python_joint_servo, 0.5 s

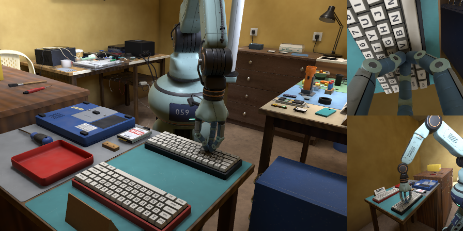R joints -4 33 107 -1 33 -92, 465 33 869, 0 0 -100, -12 99 0, 0, tips 0 -7 148, 7 5 148, -7 4 148. Torso joints 286. Base. Camera 1238 -121 1257, -93 5 -35, 5 100 3
arm.servo_j([-0.067, 0.582, 1.866, -0.012, 0.572, -1.613])
arm.gripper.move(0.000)
arm.move_thumb(0.000, -0.007, 0.148)
arm.move_index(0.007, 0.005, 0.148)
arm.move_middle(-0.007, 0.004, 0.148)
torso.move(0.286)
base.move(0.000, 0.000, 0.000)

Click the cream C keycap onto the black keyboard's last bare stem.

arm.servo_j([-0.067, 0.612, 1.858, -0.013, 0.551, -1.612])
arm.move_thumb(0.000, -0.001, 0.145)
arm.move_index(0.001, 0.001, 0.144)
arm.move_middle(0.001, 0.000, 0.144)
